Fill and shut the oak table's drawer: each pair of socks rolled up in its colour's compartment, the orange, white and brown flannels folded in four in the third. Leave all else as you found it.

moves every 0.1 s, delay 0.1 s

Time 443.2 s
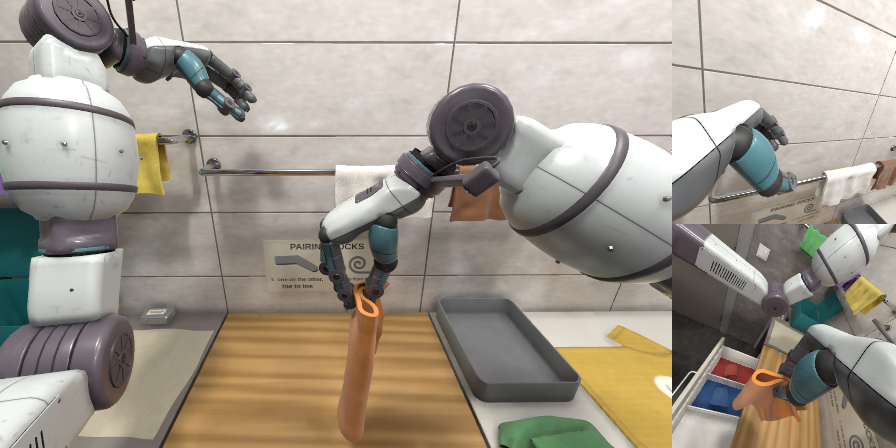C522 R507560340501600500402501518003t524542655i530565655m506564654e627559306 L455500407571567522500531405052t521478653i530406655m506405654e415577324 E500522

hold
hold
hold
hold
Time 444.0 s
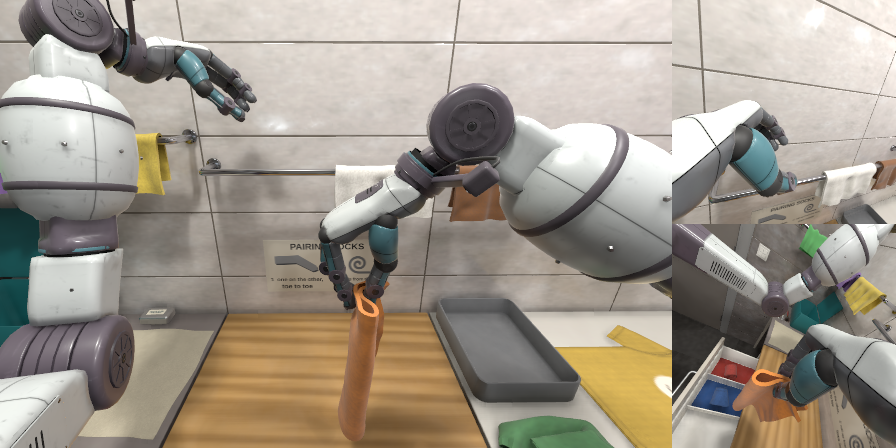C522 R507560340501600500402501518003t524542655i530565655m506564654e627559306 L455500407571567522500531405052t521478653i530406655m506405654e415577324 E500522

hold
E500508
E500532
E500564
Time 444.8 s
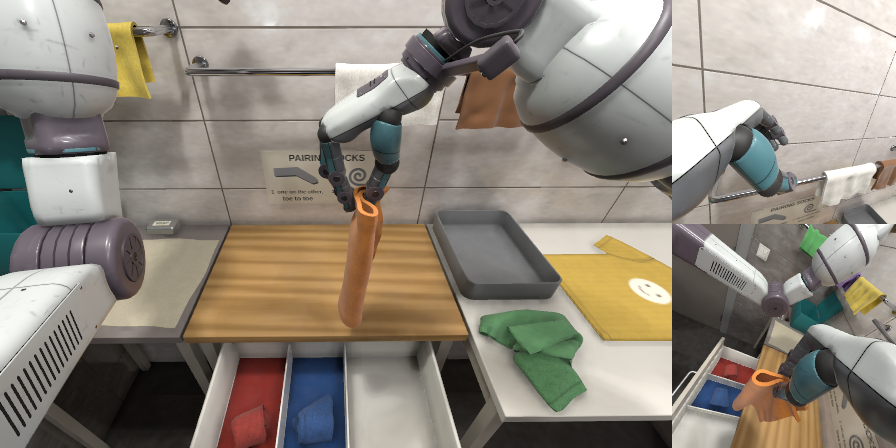C543 R506552343501600500401501517003t524542655i530565655m506564654e626551310 L454492410571567523500531405052t521478653i530406655m506405654e415569327 E500543

hold
hold
hold
hold
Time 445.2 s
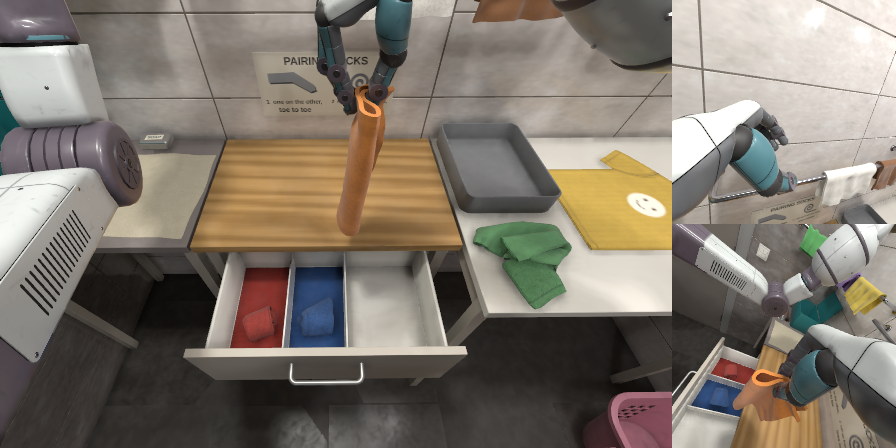C551 R506549345501600500401501517003t524542655i530565655m506564654e626548312 L454490412571567523501531405052t521478653i530406655m506405654e415567329 E500552

hold
hold
hold
Re506489497
Re510476494
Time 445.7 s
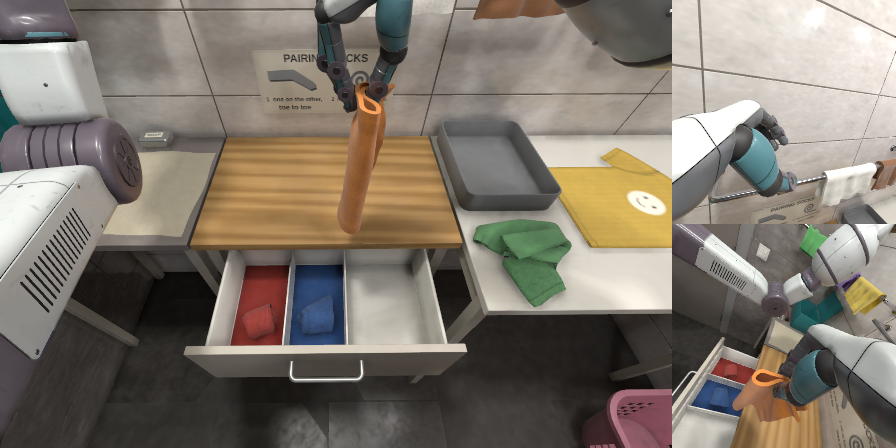C551 R506549344501600500401501517003t524542655i530565655m506564654e627546311 L454489412571567523501531405052t521478653i530406655m506405654e415566329 E500552

R500499500e512471492
Re512471491
Re511473491
Re508473492
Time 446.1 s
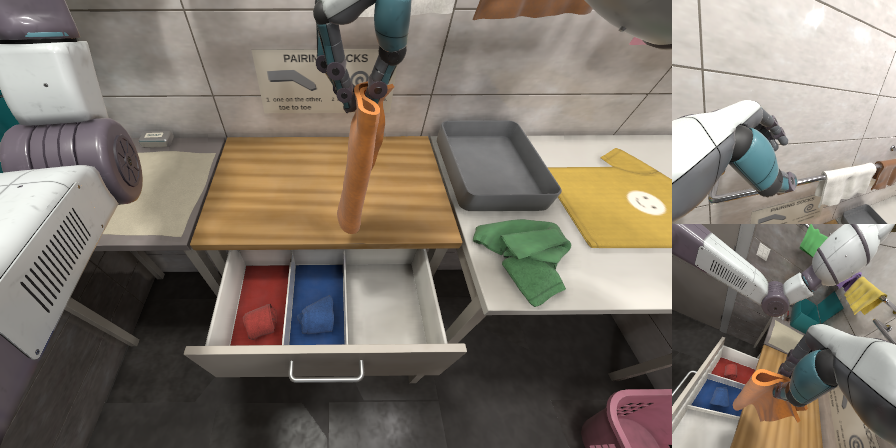C551 R506549345501600500401501517003t524542655i530565655m506564654e632535308 L454490412571567523501531405052t521478653i530406655m506405654e415567329 E500552

R500500500e509474491
Re507472491
Re506473491
Re505473491
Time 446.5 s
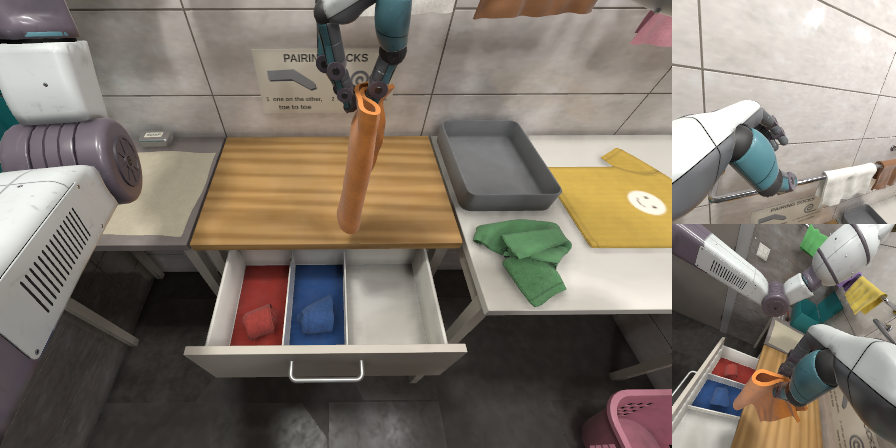C551 R506549345501600500401501517003t524542655i530565655m506564654e634523305 L454490412571567523501531405052t521478653i530406655m506405654e415567329 E500552

Re504473491
Re503474491 Le500500500
Re502474491
R500500500e501474491
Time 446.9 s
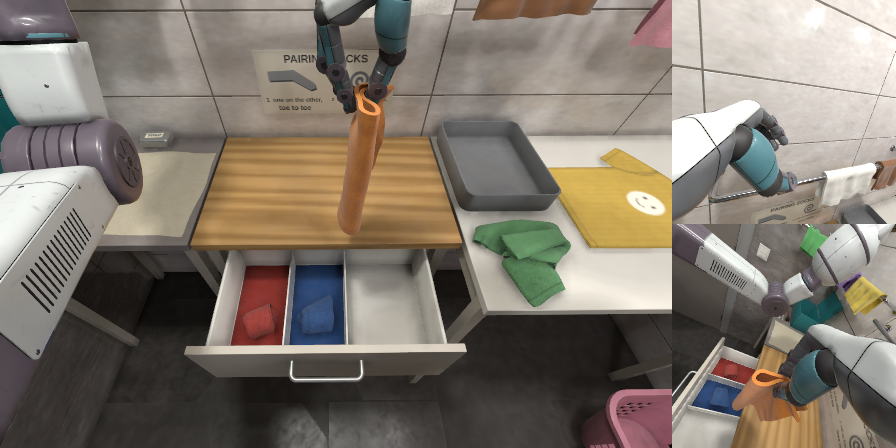C551 R506549345501600500402501517003t524542655i530565655m506564654e636512301 L454490412571567523501531405052t521478653i530406655m506405654e415567329 E500552

Re500482494
hold
hold
hold
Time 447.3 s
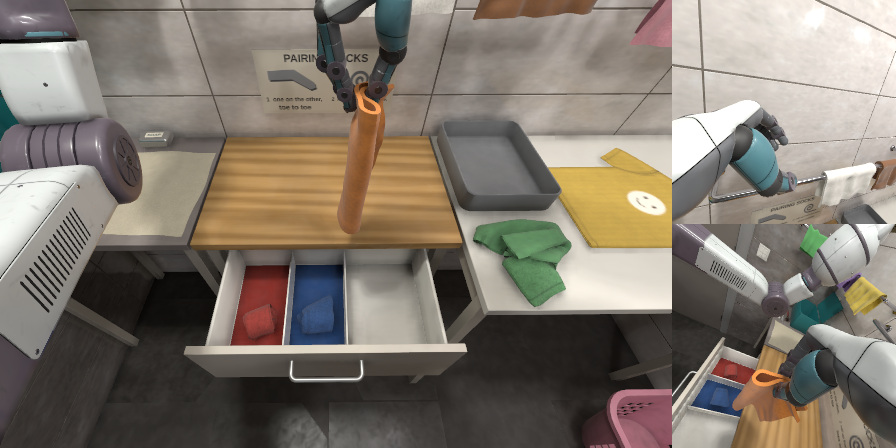C551 R506549345501600500402501517003t524542655i530565655m506564654e636507300 L454489412571567523501531405052t521478653i530406655m506405654e415566329 E500552

hold
hold
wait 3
R501506497499499500500
R503512494499498500500
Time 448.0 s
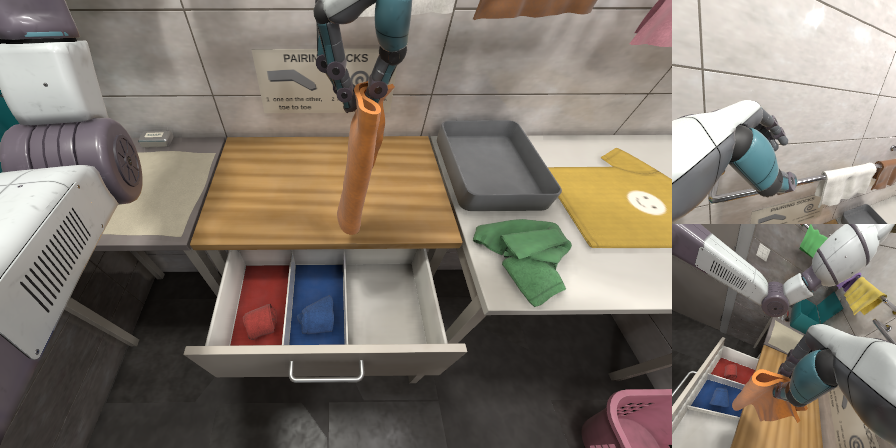C551 R506549345501600500402501517003t524542655i530565655m506564654e636508300 L454489412571567523501531405052t521478653i530406655m506405654e415566329 E500552

R504520491500497500500
R505524489500496500500e509511495
R506527487500495500500e510512494
R506527487500496500500e508513495
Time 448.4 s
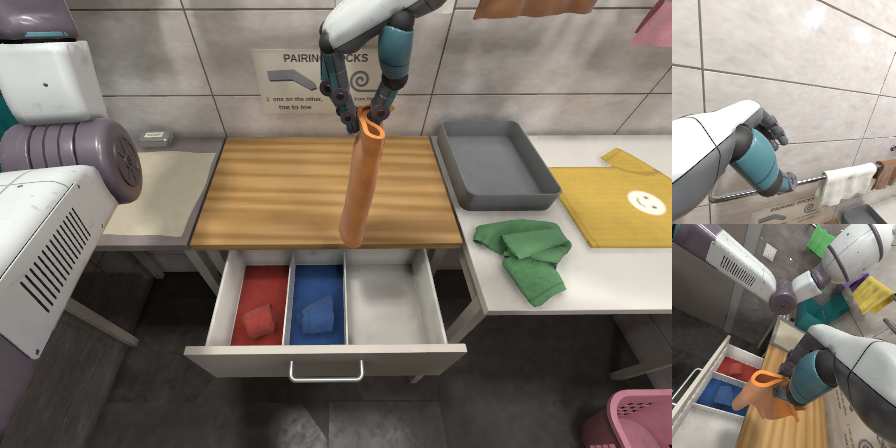C551 R508558341501600500401501513002t524542655i530565655m506564654e639512298 L454489412571567523501531405052t521478653i530406655m506405654e415566329 E500552

R506527487500496500500e509515495
R506527487500495500500e508513495
R506527487499495500500e507512495
R506527487499496500500
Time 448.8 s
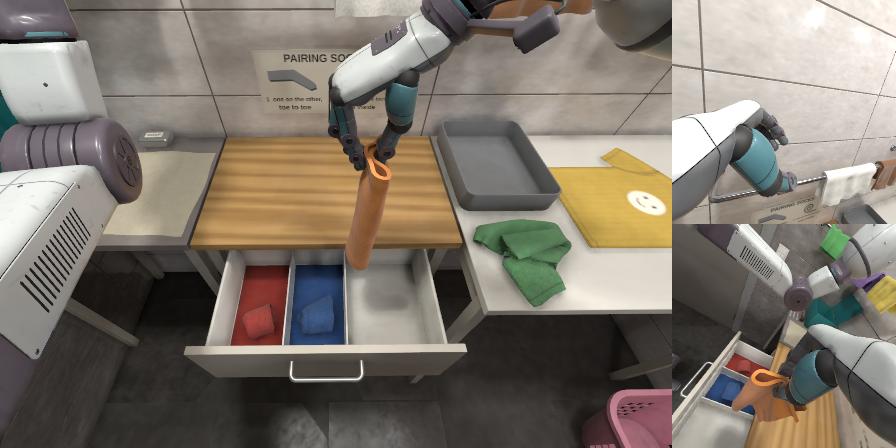C551 R510570335501600500400500506002t524542655i530565655m506564654e642518296 L454489412571567523501531405052t521478653i530406655m506405654e415566329 E500552

R506527488500496500500
R505528488500496500500
R504528489500496500500
R503528492500497500500e505511497
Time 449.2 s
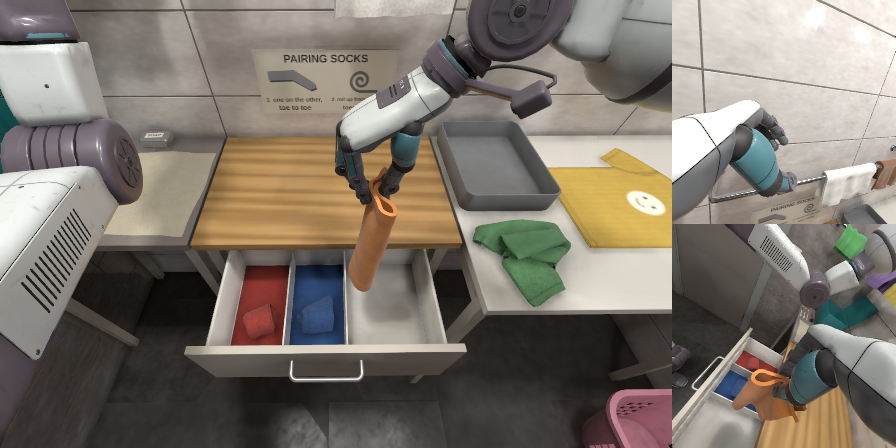C551 R513582330500600500400500500002t524542655i530565655m506564654e645525294 L454490412571567523501531405052t521478653i530406655m506405654e415567329 E500552

R502529494e502511499
R501529496e501511500
R501530497e500512501
R501530499e500512501
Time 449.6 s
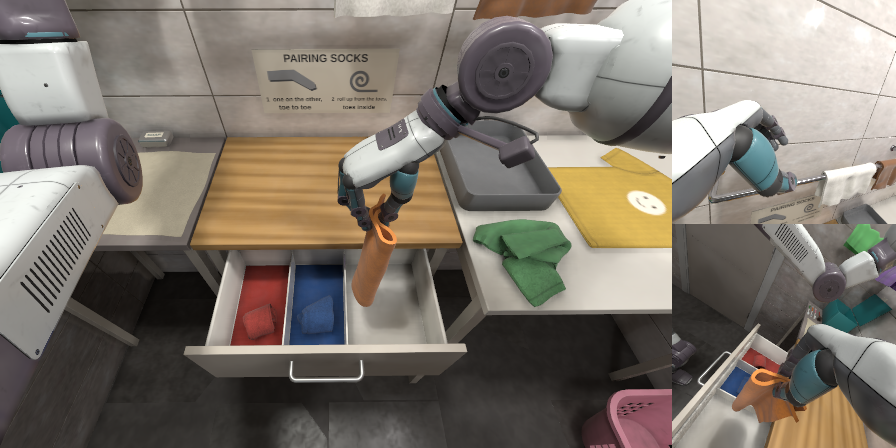C551 R514594328501600500400501498002t524542655i530565655m506564654e645529294 L454490412571567523501531405052t521478653i530406655m506405654e415567329 E500552

R501531498e500513501
R500529499e500513501
R500530498e499513502
R500530498e499513502
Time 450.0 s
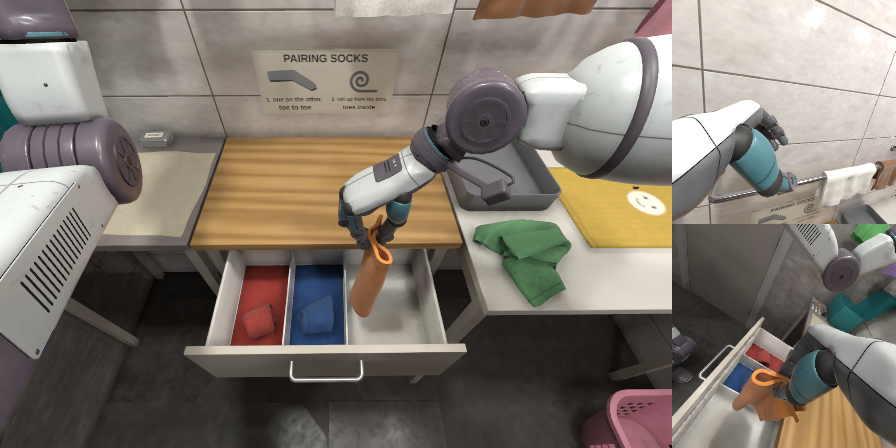C551 R514607327501600499400501498002t524542655i530565655m506564654e645535295 L454490412571567523501531405052t521478653i530406655m506405654e415567329 E500552

R500530498e500513501
R500530498e498513502
R500530498e498513502
R500530498e498513502
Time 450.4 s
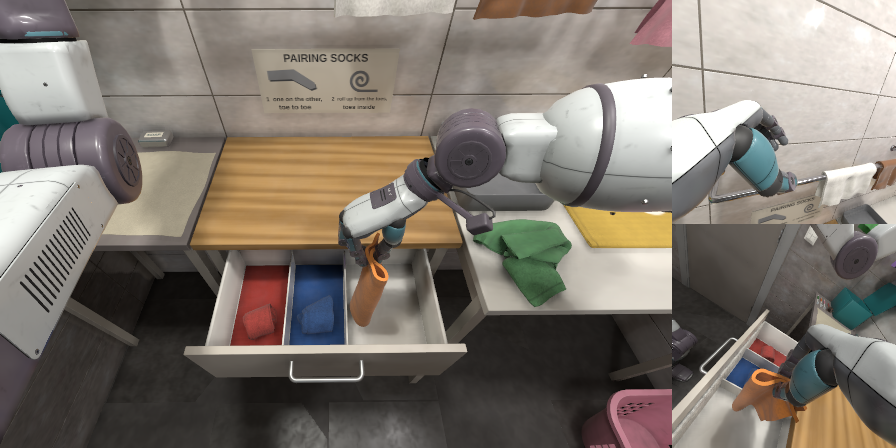C551 R514619326501600500400501498002t524542655i530565655m506564654e644540296 L454489412571567523501531405052t521478653i530406655m506405654e415566329 E500552

R500524499e499511501
R501517499e500507500
R501509499
hold
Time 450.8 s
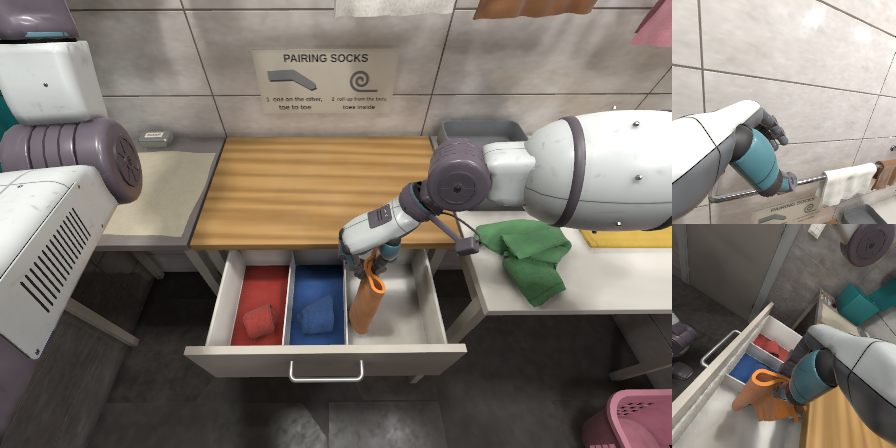C551 R514629326501600500400501498002t524542655i530565655m506564654e643544296 L454490412571567523501531405052t521478653i530406655m506405654e415567329 E500552

hold
hold
hold
hold
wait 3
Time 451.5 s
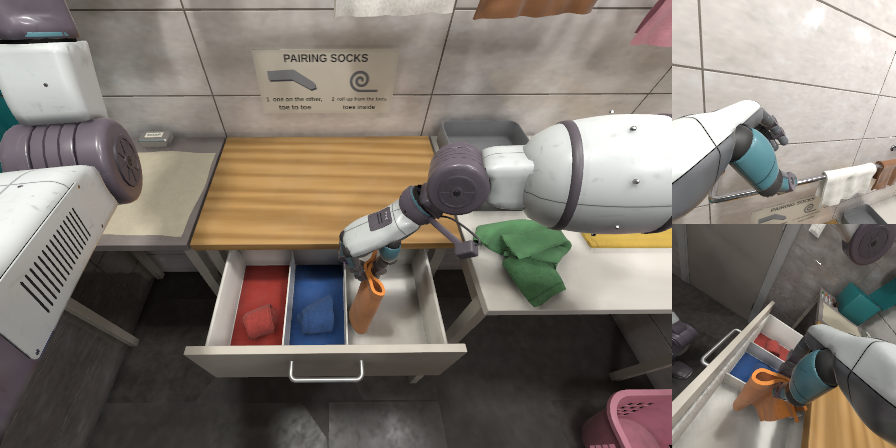C551 R514629326501600500400501498002t524542655i530565655m506564654e643544296 L454490412571567523501531405052t521478653i530406655m506405654e415567329 E500552

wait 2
R501503500
R502506500
R504509500
R506511500
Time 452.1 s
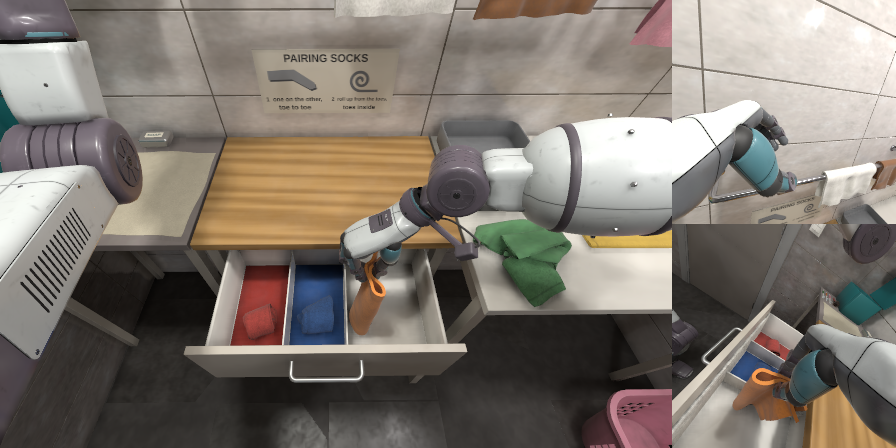C551 R515631326501600500400501498002t524542655i530565655m506564654e644545296 L454490412571567523501531405052t521478653i530406655m506405654e415567329 E500552

R507512500
R507511500
R508510500
R510510500
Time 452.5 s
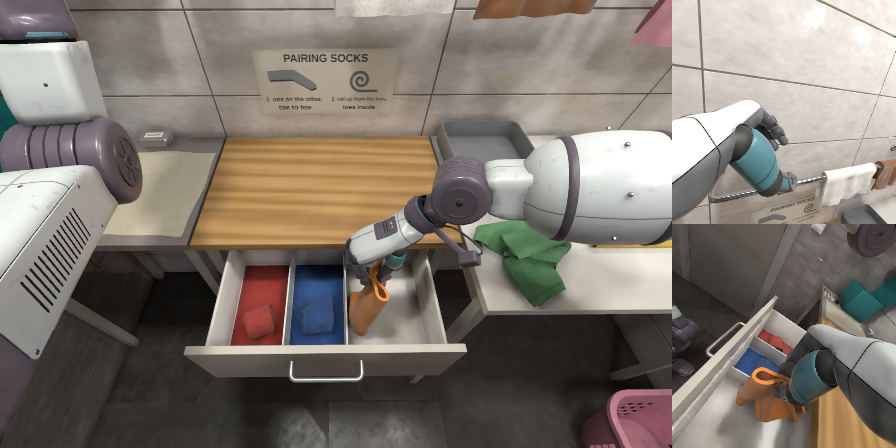C551 R518636326501600500400501498002t524542655i530565655m506564654e645547293 L454490412571567523501531405052t521478653i530406655m506405654e415566329 E500552

R511510500
R511509500
R510509500
R510510500e504500495
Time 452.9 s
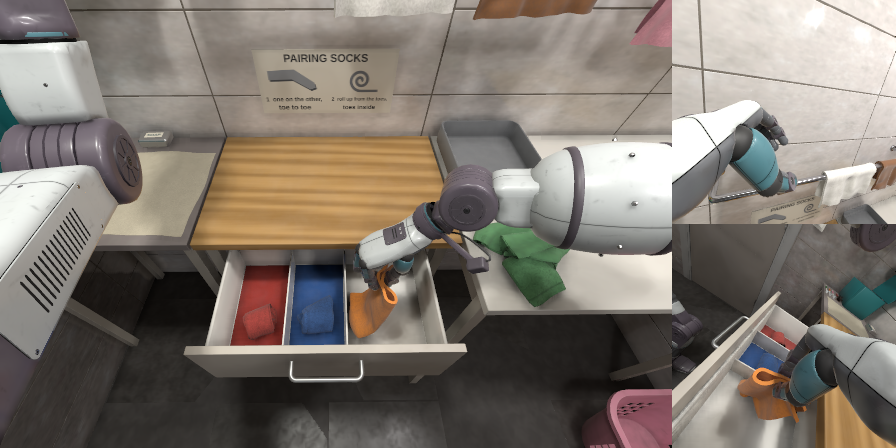C551 R523640326501600500400501498002t524542655i530565655m506564654e648549290 L454490412571567523501531405052t521478653i530406655m506405654e415566329 E500552

R511510500
R511509500
R511509500
R511509500
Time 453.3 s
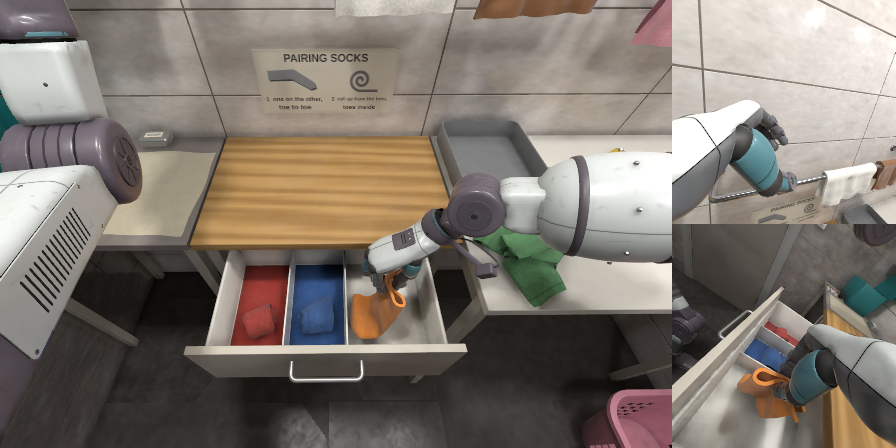C551 R527644326501600500400501498002t524542655i530565655m506564654e650550287 L454489412571567523501531405052t521478653i530406655m506405654e415566329 E500552

R511509500
R510508500
R508507500
R506505500
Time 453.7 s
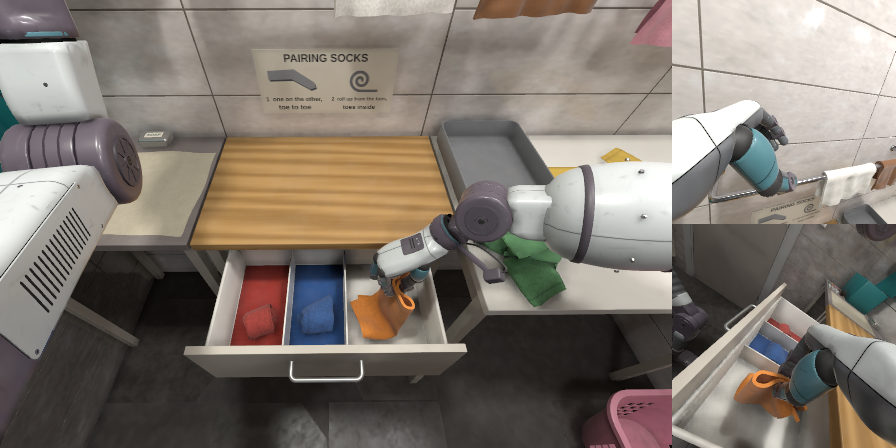C551 R532648326501600500400501498002t524542655i530565655m506564654e651551285 L454489412571567523501531405052t521478653i530406655m506405654e415566329 E500552

hold
R501501500
R500500500
hold
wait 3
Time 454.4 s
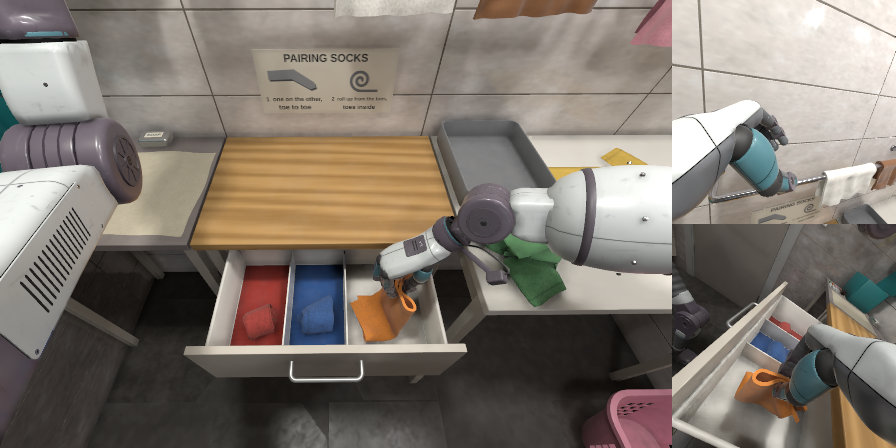C551 R532648326501600500400501498002t524542655i530565655m506564654e652551284 L454489412571567523501531405052t521478653i530406655m506405654e415566329 E500552

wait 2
R501503500500499500500
R502506500
R503510500500499500500
R504512500500498500500
R504514500e498503502
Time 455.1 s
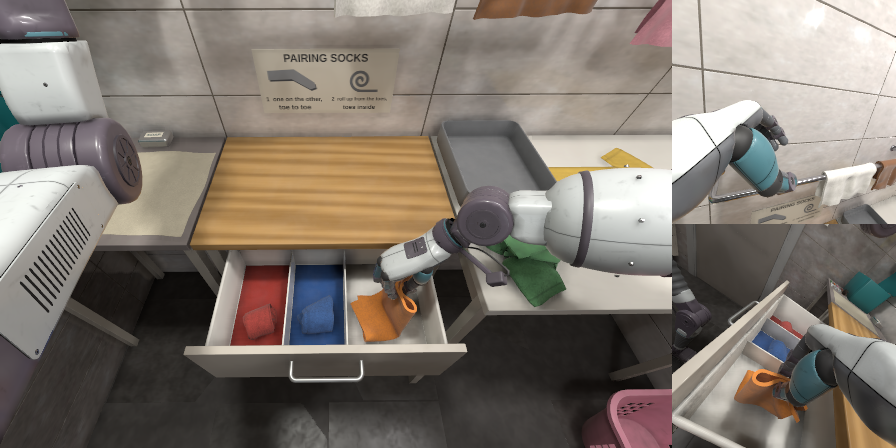C551 R533651326501600500400501497002t524542655i530565655m506564654e652553284 L454489412571567523501531405052t521478653i530406655m506405654e415566329 E500552

R503514499500498499500
R501513500500498498500
R500514500500498497500
R498513500501498497500
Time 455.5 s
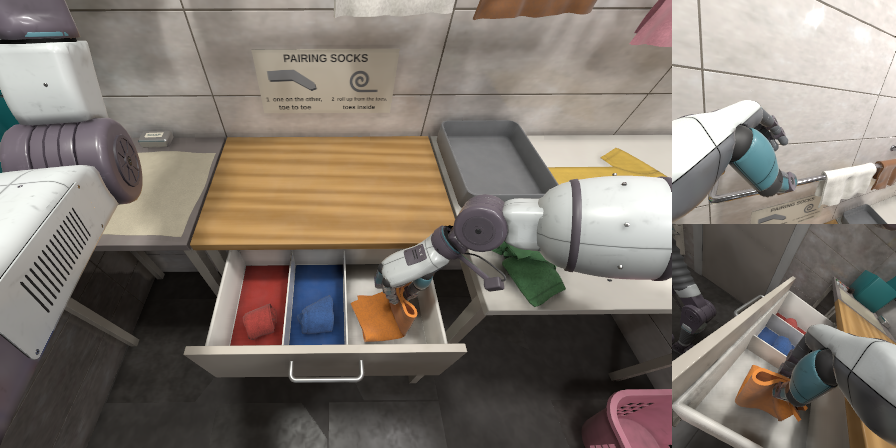C551 R534657326502600500400502494002t525542655i530565655m506564654e650555286 L454490412571567523501531405052t521478653i530406655m506405654e415567329 E500552

R497514499501498497500
R497514499500498496500
R497514499500498495500
R496514500501498496500e489502513
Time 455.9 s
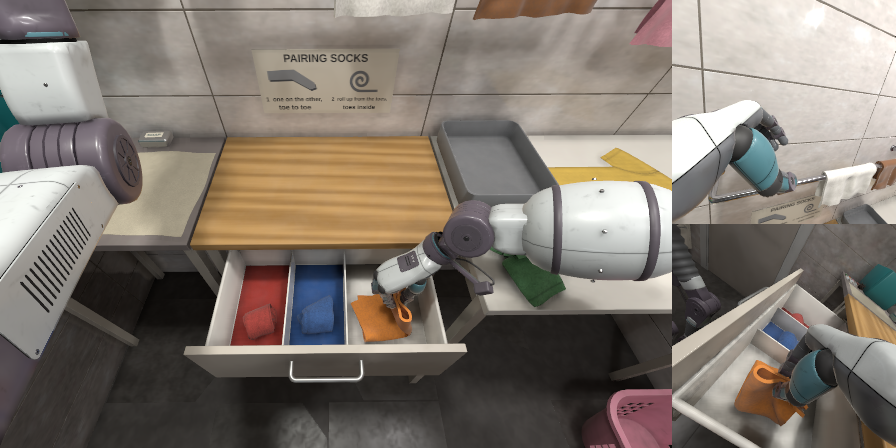C551 R534663326508600500401508491002t525542655i530565655m506563654e646557290 L454490412571567523501531405052t521478653i530406655m506405654e415566329 E500552

R495514499501498496500
R494512499501498496500
R493512498500498496500
R493512500500498496500
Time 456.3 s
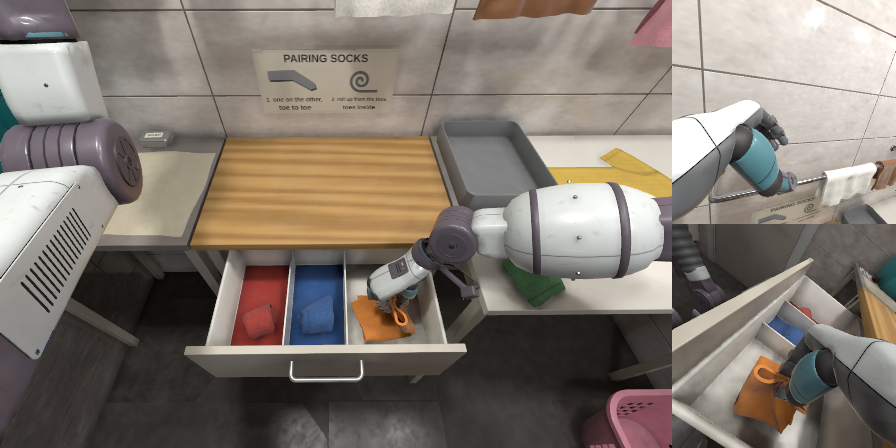C551 R531670325514599502402514488002t524542655i530565655m506563654e642559296 L454490412571567523501531405052t521478653i530406655m506405654e415567329 E500552

R492512500501498496500
R491512499501498496500
R490511498501498497500
R490510499501498497500
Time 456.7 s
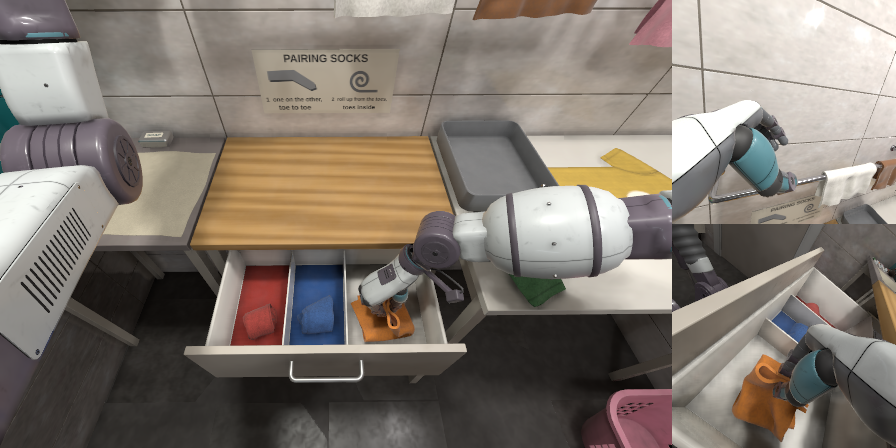C551 R528674325519598503403519486002t524541655i530565655m506563654e636561300 L454490412571567523501531405052t521478653i530406655m506405654e415567329 E500552

R490510499501499497500e484504514
R490511499500499496500e484504514
R490511499500498496500e485506512
R492508499e488506509
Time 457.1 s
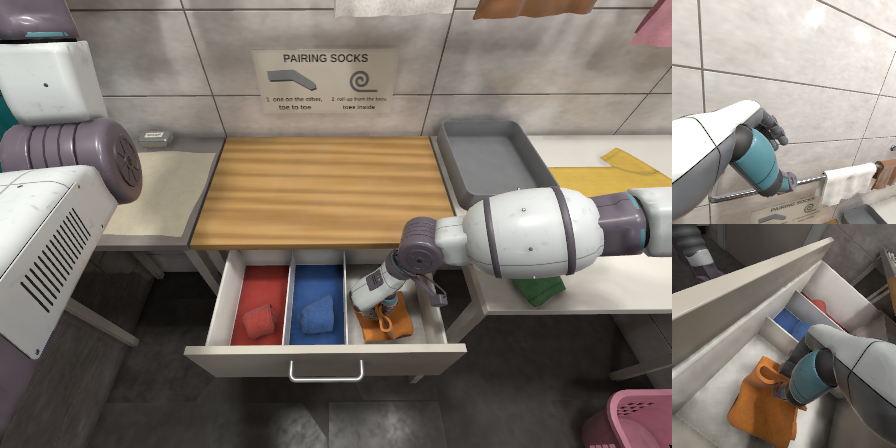C551 R524679325525597504404525484002t524541655i530565655m506563654e630564306 L454490412571567523501531405052t521478653i530406655m506405654e415567329 E500552

R494506498501499498500
R497503499
hold
hold
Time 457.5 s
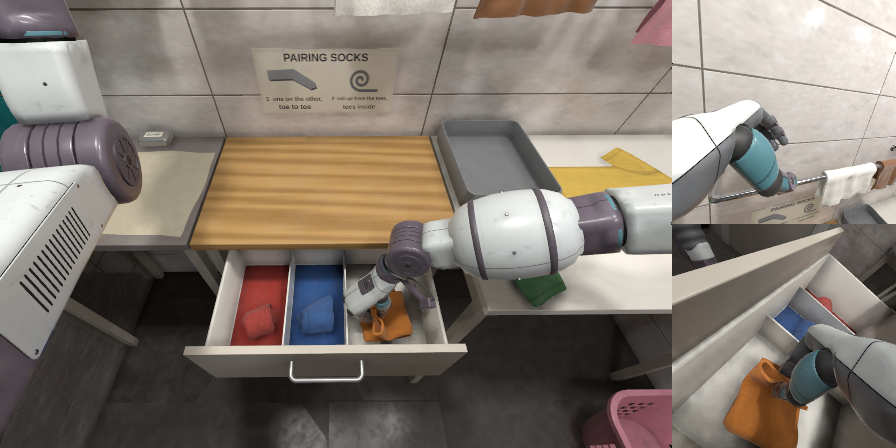C551 R522680324526596505405526483002t525541655i530565655m506562654e627564307 L454489412571567523501531405052t521478653i530406655m506405654e414566329 E500552

hold
hold
R500501500499500503500
R501501500498500506500
R503501500498500508500
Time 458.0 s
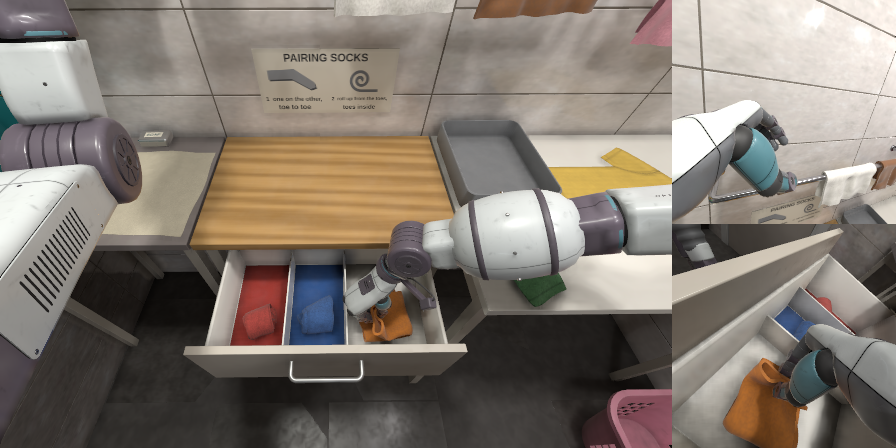C551 R522681324523597504404523483002t525541655i530565655m506563654e629565306 L454489412571567523501531405052t521478653i530406655m506405654e415566329 E500552

R503500501499500508500
R504501501499500508500t498515496
R503501500499500507500t497512497i500493498m500499500
R502501500499500505500t497511497
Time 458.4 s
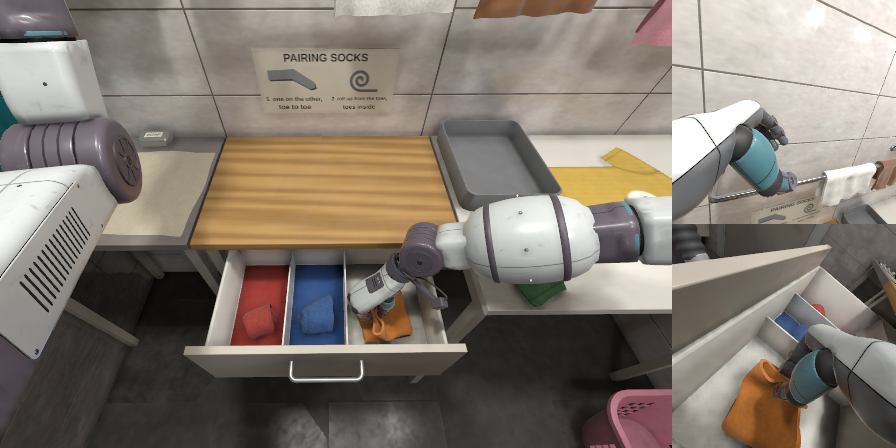C551 R523681324512599502402512483002t525542655i530566655m506563654e634566301 L454489412571567523501531405052t521478653i530406655m506405654e415566329 E500552

Rt497510497i500493498
hold
hold
hold
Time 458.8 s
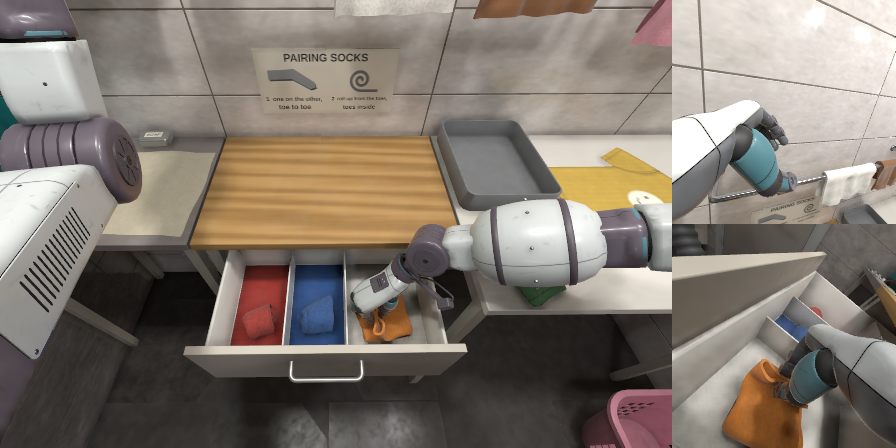C551 R523681324509600501402509483003t524541655i530565656m506564654e635567300 L454489412571567523501531405052t521478653i530406655m506405654e415566329 E500552

Rt498509497i499495498m500500499
Rt498503498i500504500m500507500
Rt497496499i500515501m500515501
Rt498493499i500516500m500516500
Rt499492500i500514499m500513500
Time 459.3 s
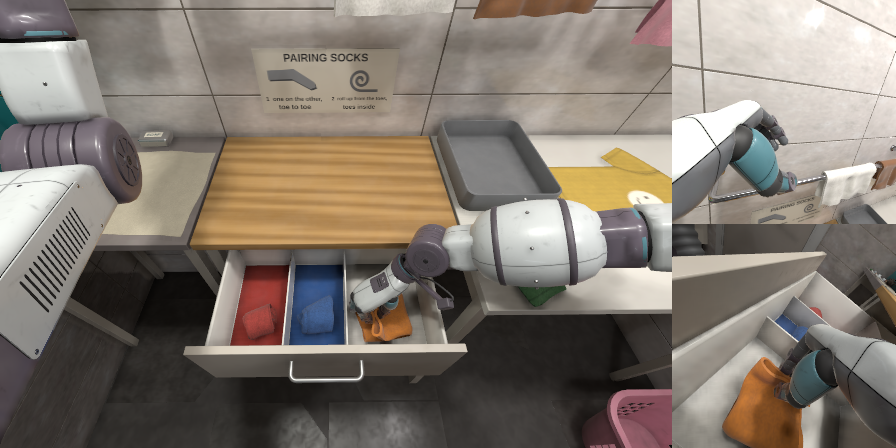C551 R523681324509600501402509483013t522540654i530574656m506574655e635567300 L454489412571567523501531405052t521478653i530406655m506405654e415566329 E500552

Ri500505498
Rt500499500i500500499m500509501
Rm500508501
Rm500508501
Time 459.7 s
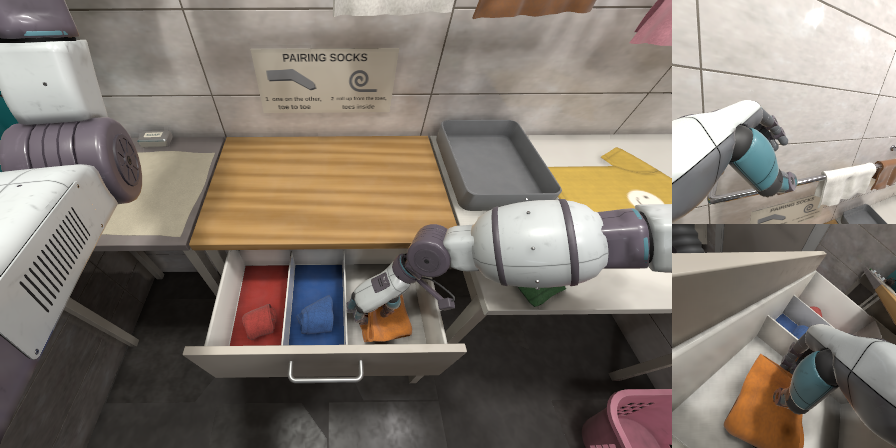C551 R524681324509600501402509483025t522535653i530582655m506578653e635567299 L454489412571567523501531405052t521478653i530406655m506405654e414566329 E500552

Rm499509502
hold
Rm499510502
hold
Rm500510501
R496496500
R495493500
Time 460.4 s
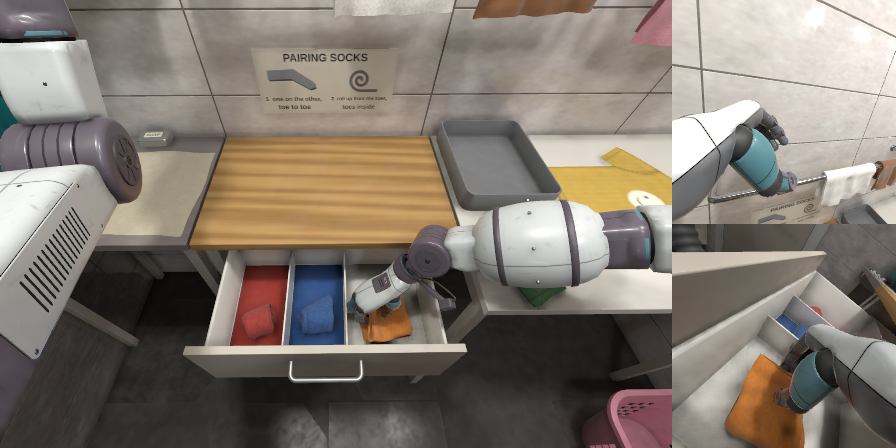C551 R524681324508600501402508483025t522535653i530581655m506580654e635567299 L454489412571567523501531405052t521478653i530406655m506405654e414566329 E500552

R495490500m499510502
R494488500500499501500m499510502
R495488499
R497491499500500500500m500504501e500493502
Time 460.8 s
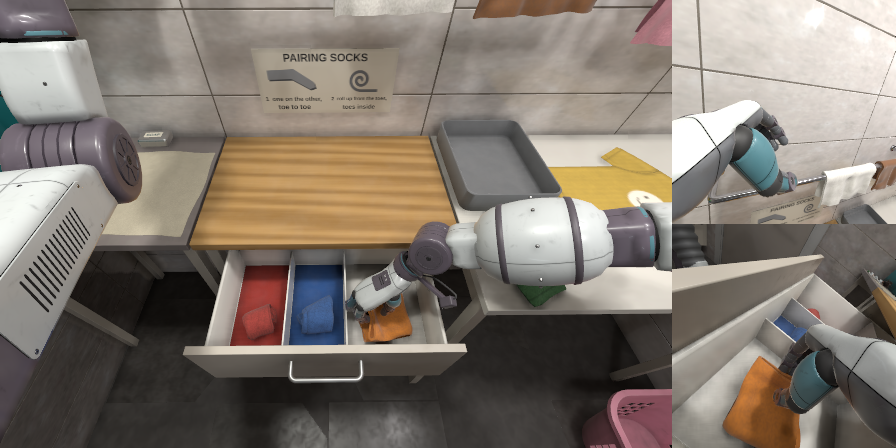C551 R523678325507600501402507483028t522535653i530581655m505586655e636565299 L454489412571567523501531405052t521478653i530406655m506405654e414566329 E500552

R497491500m500502500
R497492500m500499500
R497492499m500496499
R497491500m500494499
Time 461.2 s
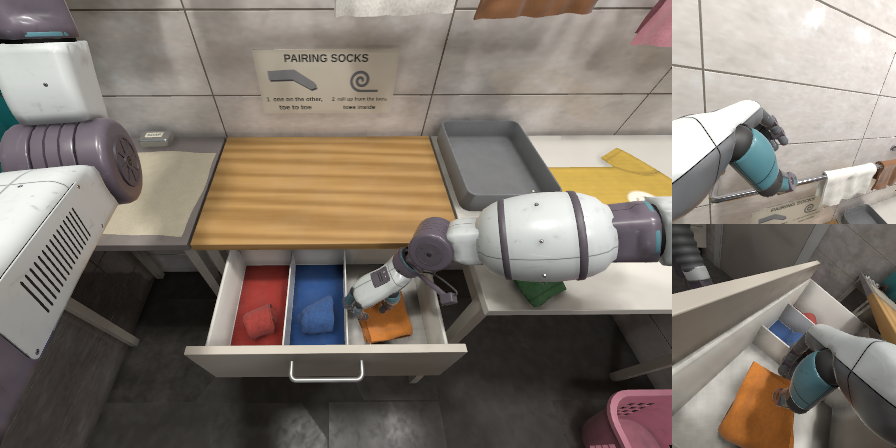C551 R522675324507600501402507483029t522535653i530581655m505588656e636563300 L454490412571567523501531405052t521478653i530406655m506405654e415567329 E500552

R497491500m500494499
R497492500
R497492500
R498492500
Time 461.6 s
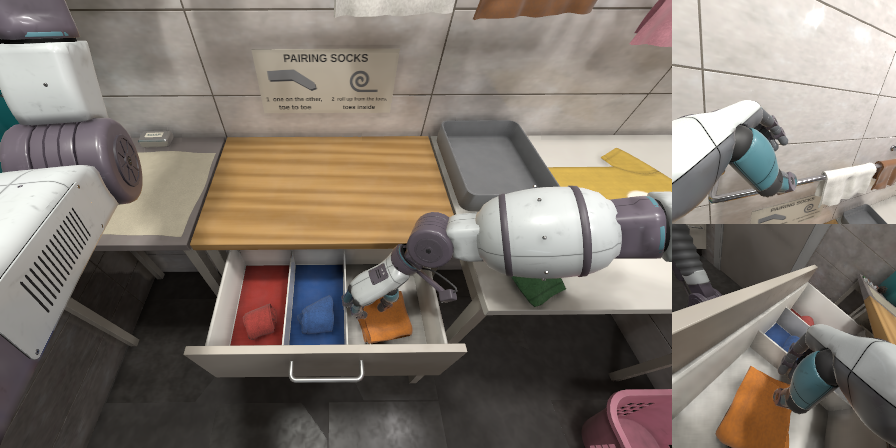C551 R521671324508600501402508483026t522535653i530581655m505581655e636562300 L454489412571567523501531405052t521478653i530406655m506405654e415566329 E500552

R499491500
R499491500
R499491500
R499491500
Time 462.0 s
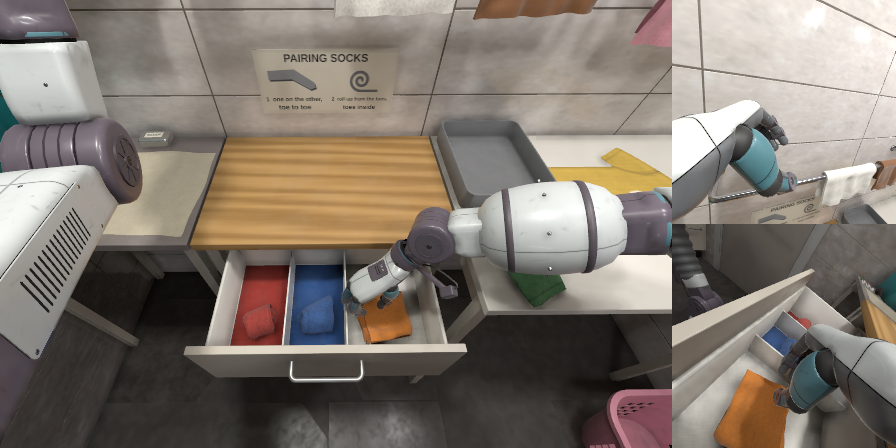C551 R520667324507600501402508483026t522535653i530581655m505581654e637560300 L454489412571567523501531405052t521478653i530406655m506405654e415566329 E500552

R500491500e501493501
R500492500
R499494500
R499496500
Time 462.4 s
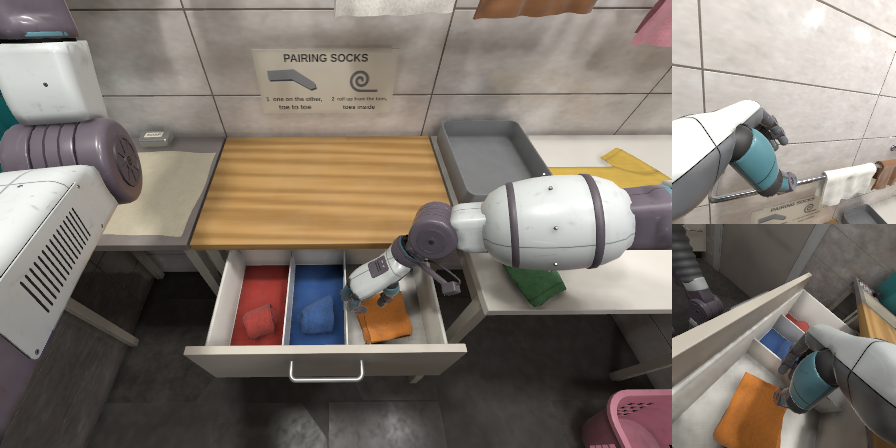C551 R520664324508600501402508483026t522535653i530581655m505581654e638558300 L454489412571567523501531405052t521478653i530406655m506405654e415566329 E500552

hold
hold
hold
R501490500500501501500t500496500i500503500m500503500
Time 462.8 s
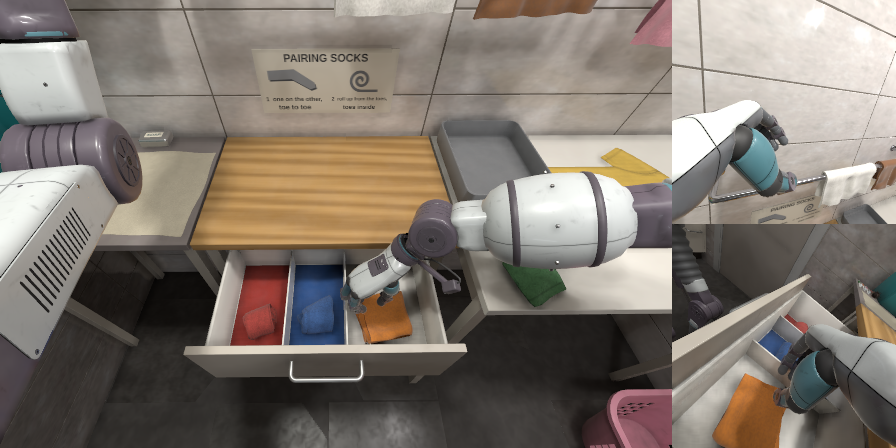C551 R520663324508600501402508483026t522535653i530581655m505581654e638558300 L454489412571567523501531405052t521478653i530406655m506405654e415566329 E500552

R501479501500502501500t500493500i500507500m500507500
R502466502500504502500t500490500i500510500m500510500e511483492
R502459501499505503500t500490500i500510500m500510500e512480490
R502454502500506503500
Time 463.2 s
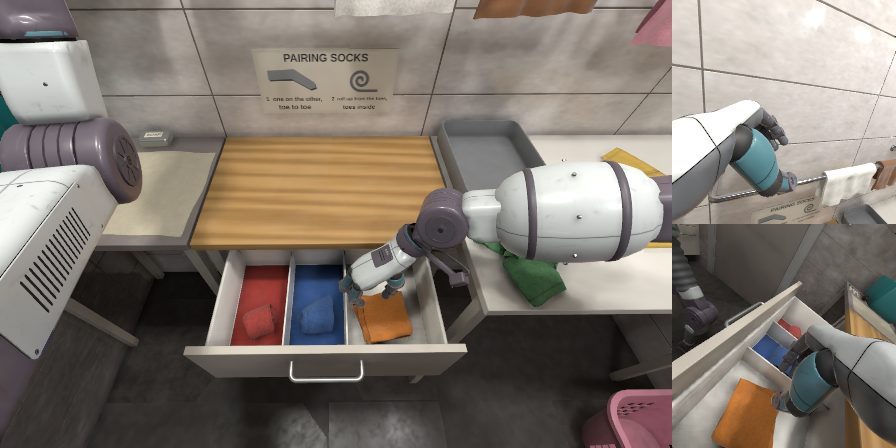C551 R521648325504600500401504489048t521524653i530592655m505592654e642552297 L454489412571567523501531405052t521478653i530406655m506405654e415567329 E500552

R502454504500507503500
R502455506500508504500
R502455508500509504500e512483486
R502455509500510504500e512481486
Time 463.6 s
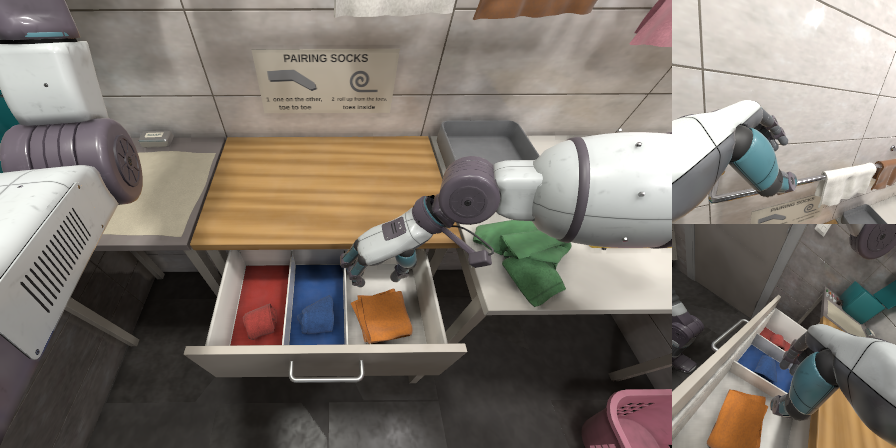C551 R521631327499600501400499499051t521522653i530594655m505594654e648545290 L454490412571567523501531405052t521478653i530406655m506405654e415567329 E500552

R501455511500510505500e513482485
R501456512501511506500e510486485
R501457514501512506500e512486484
R501457515501514506500e510487485
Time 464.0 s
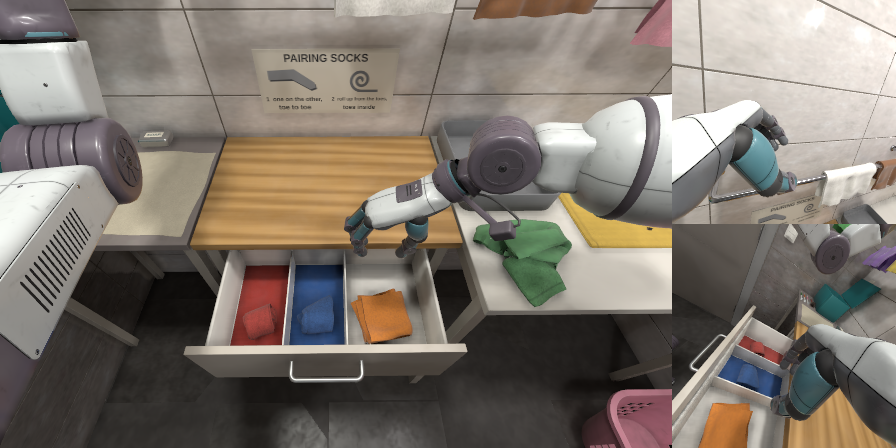C551 R521612332492600503402491515051t521522653i530594655m505594654e653538284 L454489412571567523501531405052t521478653i530406655m506405654e415566329 E500552

R501457517501514506500e508488487
R501457517502514507500e507487487 L500500500499500500500
R501457518503514507500
R500459518503514506500 L501501500499501499500
